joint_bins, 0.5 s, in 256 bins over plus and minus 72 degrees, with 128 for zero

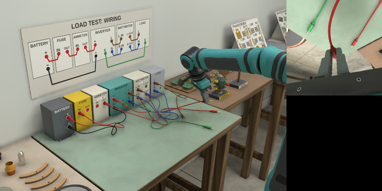R joints 30 -9 113 -22 83 109, 427 -310 121, -28 -26 -92, 69 -72 0, 11. Camera 106 1005 742, 40 -82 -42, -90 -44 0

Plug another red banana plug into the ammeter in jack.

108 123 128 131 116 81 0
